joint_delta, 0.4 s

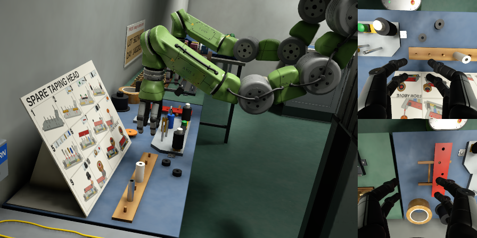R joints 17 15 54 40 126 140 18, 571 -352 129, -1 0 -100, 0 100 0, 77, tips 18 -46 147, 18 47 147, -18 46 147, -18 -46 147. L joints 0 17 31 67 111 158 21, 571 194 113, -1 -1 -100, 0 100 -1, 42, tips 19 29 146, 18 -29 147, -18 -28 147, -18 28 147. Torso joints 781. Base. Camera 416 1180 525, 7 -93 -35, -98 -12 13

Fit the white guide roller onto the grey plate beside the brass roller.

R500500500500500500500499t500500500i500500500m500500500r500500500 L585505507466557430305499t500500500i500500500m500500500r500500500 B500500500
